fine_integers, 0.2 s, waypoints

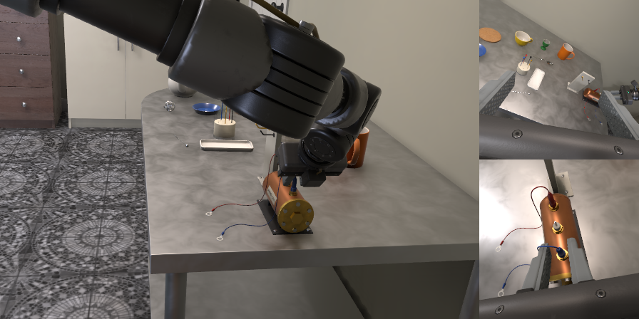R 660 -134 904, 25 66 -71, 94 -35 0, 23. L 454 424 1209, 84 -37 -40, -26 -92 30, 110. Camera 72 -834 1298, 51 78 -37, 85 -52 8
65960,-13413,90427,-21069,-14578,-8734,2265,45425,42370,120924,23383,-993,14279,11000

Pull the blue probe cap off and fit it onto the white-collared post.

65927,-13454,90464,-21087,-14575,-8744,0,45398,42375,120931,23391,-962,14293,11000
